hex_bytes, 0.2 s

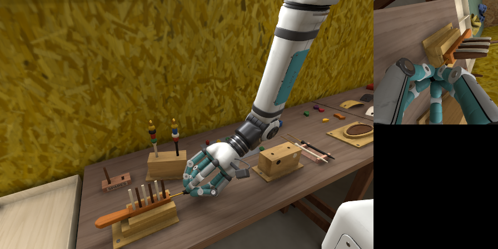R -16 372 354, -79 50 -34, -52 -27 81, 11, tips 0 -15 144, 6 -3 146, 7 10 144, -7 10 144, -16 -5 143. Base. Camera 424, -3 46 89, 100 7 0

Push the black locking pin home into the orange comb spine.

7F57FD80A800800800DFE8007D881A8B57CC83283484D8267CD8408327C07F2826800800800
